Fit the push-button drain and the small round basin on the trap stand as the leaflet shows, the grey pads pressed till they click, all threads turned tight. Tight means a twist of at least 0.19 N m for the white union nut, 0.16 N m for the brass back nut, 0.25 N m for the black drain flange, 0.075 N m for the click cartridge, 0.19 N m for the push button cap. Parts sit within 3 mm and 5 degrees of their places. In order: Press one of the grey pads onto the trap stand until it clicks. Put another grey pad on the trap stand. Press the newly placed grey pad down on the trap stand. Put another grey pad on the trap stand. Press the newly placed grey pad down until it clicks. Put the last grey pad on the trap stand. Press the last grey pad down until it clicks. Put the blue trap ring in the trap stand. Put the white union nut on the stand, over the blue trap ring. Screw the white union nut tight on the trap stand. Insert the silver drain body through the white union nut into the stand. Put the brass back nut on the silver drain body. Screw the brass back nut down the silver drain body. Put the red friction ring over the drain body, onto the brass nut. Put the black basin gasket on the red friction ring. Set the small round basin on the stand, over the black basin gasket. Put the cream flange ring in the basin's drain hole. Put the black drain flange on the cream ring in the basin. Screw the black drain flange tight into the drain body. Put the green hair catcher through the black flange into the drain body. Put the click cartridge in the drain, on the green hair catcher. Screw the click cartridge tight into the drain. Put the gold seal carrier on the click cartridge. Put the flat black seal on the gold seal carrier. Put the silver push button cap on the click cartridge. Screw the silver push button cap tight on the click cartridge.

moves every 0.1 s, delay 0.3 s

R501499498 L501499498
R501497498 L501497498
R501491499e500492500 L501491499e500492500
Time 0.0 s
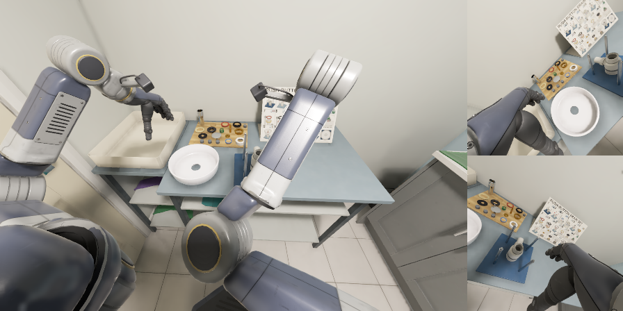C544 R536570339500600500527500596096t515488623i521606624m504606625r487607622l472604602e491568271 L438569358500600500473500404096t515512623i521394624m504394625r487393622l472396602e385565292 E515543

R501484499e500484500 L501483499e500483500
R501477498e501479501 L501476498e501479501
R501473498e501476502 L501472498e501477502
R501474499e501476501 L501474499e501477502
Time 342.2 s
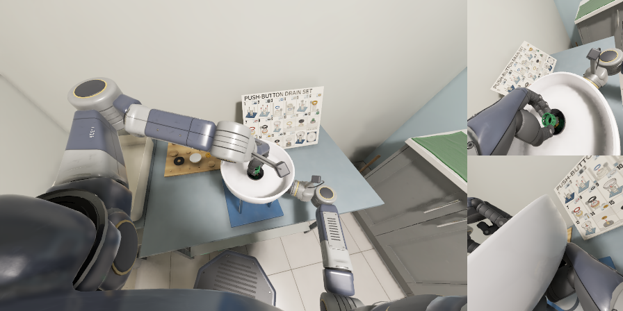C552 R517629321403514480480500598013t515528624i515567625m507546563r490543556l478542551e562632229 L515604320500600500442500419021t514472624i523436625m506436625r490457556l478458551e425550325 E513552

hold
L500501499
hold
hold
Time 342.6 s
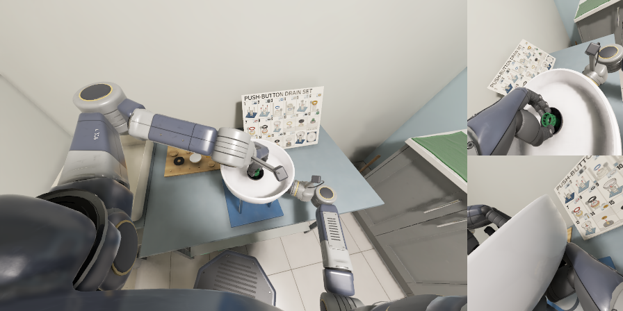C552 R517629321403514480480500598013t515528624i515567625m507546563r490543556l478542551e562632229 L516608321500600500442500419021t515472624i523436625m506436625r490457556l478458551e426552326 E513552

Lt501492498i500504499m500504498
Lt500497500i500501500m500501500
Lt500501500i500499500m500499500
Lt500502500i500498500m500498500
Lt500504500i500497500m500497500
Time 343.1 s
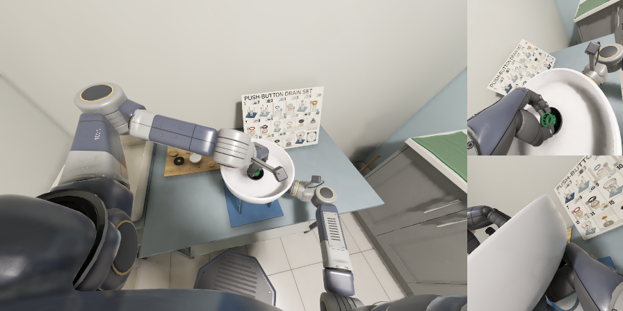C552 R517629321403514480480500598013t515528624i515567625m507546563r490543556l478542551e562632229 L516609321500600500442500419021t515472624i523436625m506436625r490457556l478458551e426553326 E513552

Li500497500m500497500
hold
Lt500502500i499498500
Lt500502500i499498500
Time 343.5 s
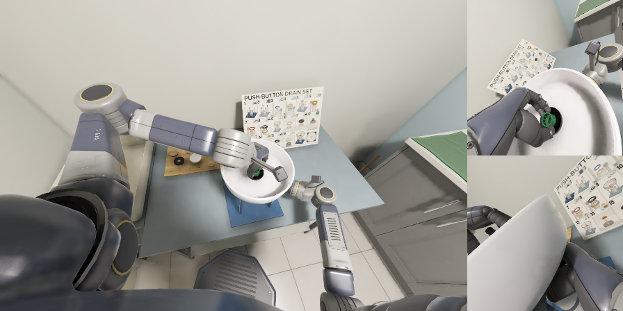C552 R517629321403514480480500598013t515528624i515567625m507546563r490543556l478542551e562632229 L516608321500600500442500419026t514475624i523434625m506433625r490457556l478458551e426553326 E513552

Lt500502500
hold
Lt500499500
Li501499500
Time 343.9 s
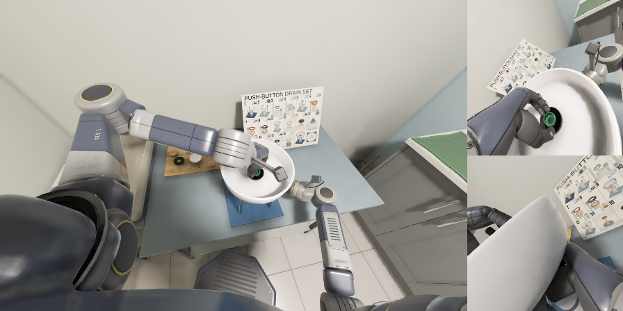C552 R517629321403514480480500598013t515528624i515567625m507546563r490543556l478542551e562632229 L516608321500600500442500419030t514477624i523431625m506432625r490457556l478458551e426553326 E513552

Lm500499500
L501500497
L502500496t501500500i501503500m501504500r500503510l501503508
L502500497i500504500
L501500498i500504500m501505500
Li500499500m500501500
Lt500495499i500501499m500502499r500499500l500499500
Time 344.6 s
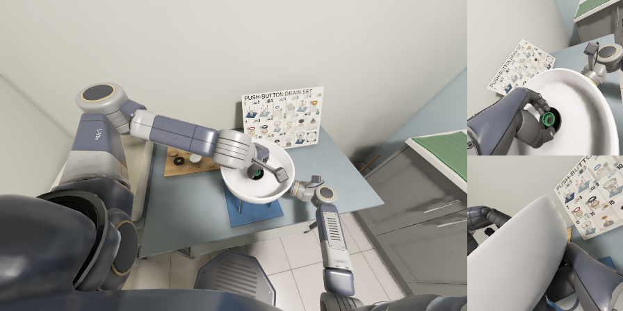C552 R517629321403514480480500598013t515528624i515567625m507546563r490543556l478542551e562632229 L516609320500600500442500419030t514476624i524431625m506432625r490458557l478459553e427553326 E513552

Lt500491498i500502499m500504498r500500497l501499498
Lt500492499l501500497
Li500502500r500500497l501500497
Li500502500m500504499r500500497l501500497
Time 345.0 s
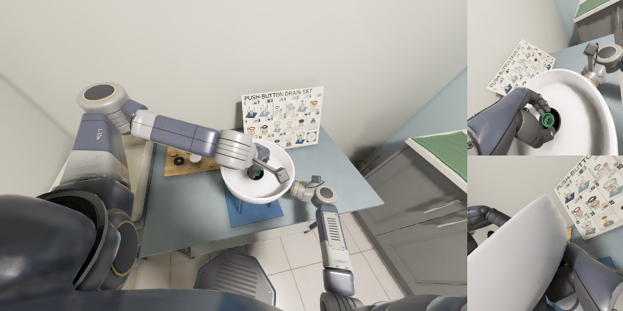C552 R517629321403514480480500598013t515528624i515567625m507546563r490543556l478542551e562632228 L516608320500600500442500419027t515476624i524433625m506434625r490460565l479461559e427553326 E513552

Lt500497500
Li499503500m499505499r500499497l500500498
Lt500497499r500499497l500500498
Lt500497499i500503500m500506499l500500498
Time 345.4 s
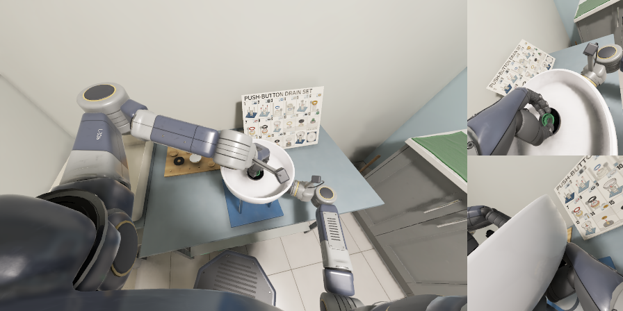C552 R517629321403514480480500598013t515528624i515567625m507546563r490543556l478542551e562632228 L516609320500600500442500419019t515469623i524436625m507435625r490460562l479461556e427553326 E513552

hold
Lt500501500i500500499m500502499r500500501l500500501
Lt500507501i500495500m500497499r500502503l500500503
Lt499511502i500492501m500493500r500501506
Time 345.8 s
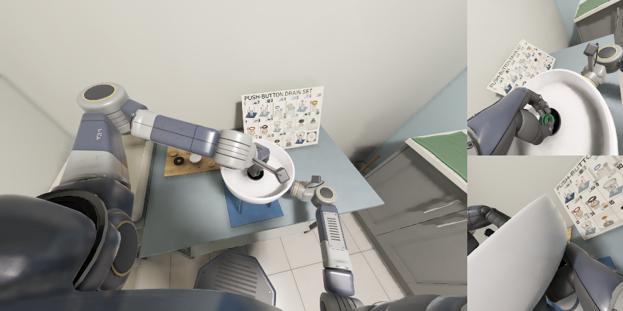C552 R517629321403514480480500598013t515528624i515567625m507546563r490543556l478542551e562632228 L516608320500600500442500419015t516466623i523437625m506436625r490459558l479461553e427553326 E513552

Lt499511502i500492501m500493501r500500505l500500506
Lm500494500
Lm500497500r500500502l500500503
Li500497500r500500502
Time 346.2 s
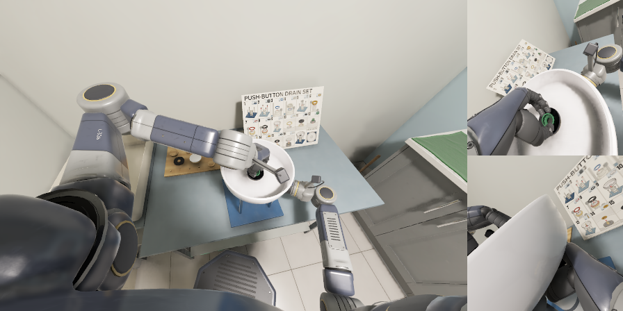C552 R517629321403514480480500598013t515528624i515567625m507546563r490543556l478542551e562632228 L516609320500600500442500419024t515472623i524433625m506433625r490461561l478461555e427553326 E513552

L500499500m500501500l501500500
L500495499t500499500
L500491499i501500500
L500493499i500501500
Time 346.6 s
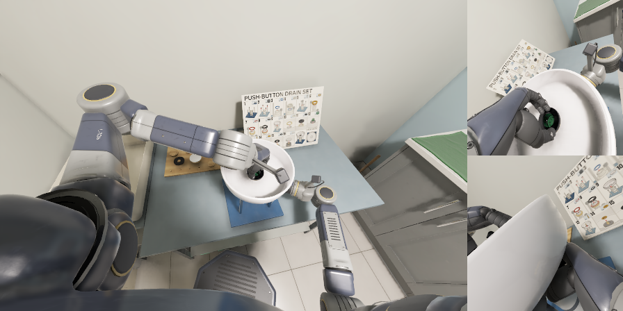C552 R517629321403514480480500598013t515528624i515567625m507546563r490543556l478542551e562632229 L516609320500600500441500419035t515478625i523430625m506428625r490460565l478461560e427553326 E513552

hold
hold
hold
Lt500504500i499495501m500504498
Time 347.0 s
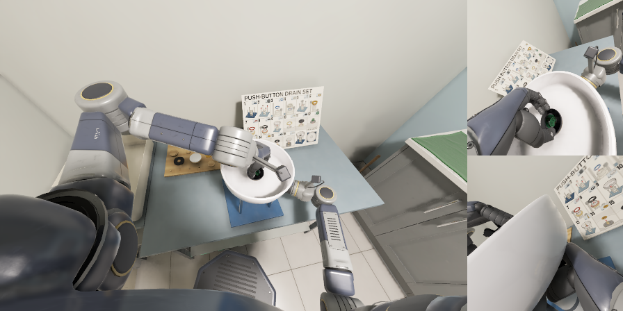C552 R517629321403514480480500598013t515528624i515567625m507546563r490543556l478542551e562632229 L516606320500600500442500419034t515478625i524428625m506429625r490460566l479461560e427552326 E513552

Lt500514501i497484502m499517487
Lt500526501i496474501m499526469
Lt501530498i494475498m500523460
Li494482496m501510468
Lt500511497m501502480
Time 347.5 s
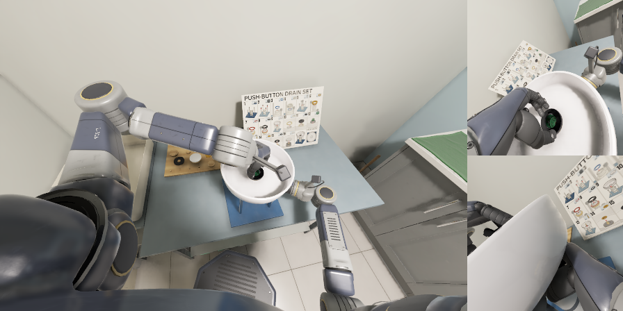C552 R517629321403514480480500598013t515528624i515567625m507546563r490543556l478542551e562632229 L516606320500600500442500419042t515485625i522418627m505440617r490460566l479461560e427552326 E513552

hold
Lm500500495
hold
hold
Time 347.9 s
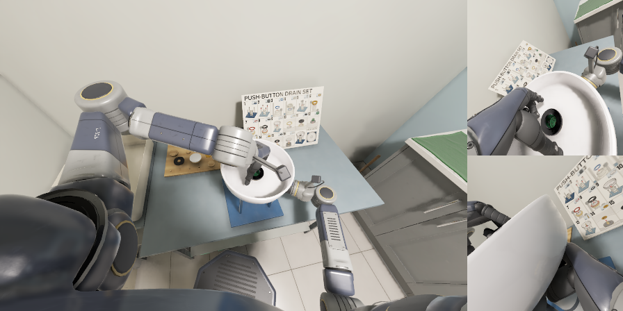C552 R517629321403514480480500598013t515528624i515567625m507546563r490543556l478542551e562632229 L516606320500600500442500419070t515511623i515397625m506456577r490460566l479461560e427552326 E513552

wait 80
Li502498499m500500506
Li505498500m499495525
Li507498500m499470545
Li507497499m500448542
Lm501448525
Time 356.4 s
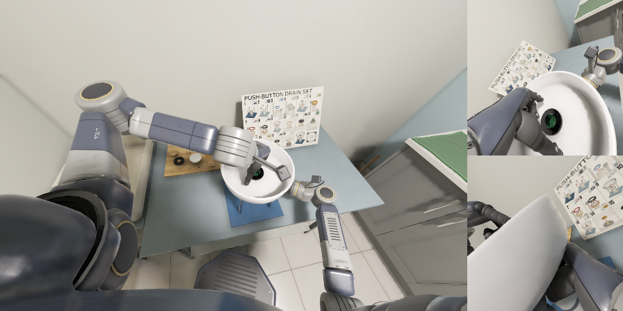C552 R517629321403514480480500598013t515528624i515567625m507546563r490543556l478542551e562632229 L516606320500600500442500419071t515512623i516397625m506457578r490460566l479461560e427552326 E513552

Li502499500m502464507
Lm501483500
hold
hold
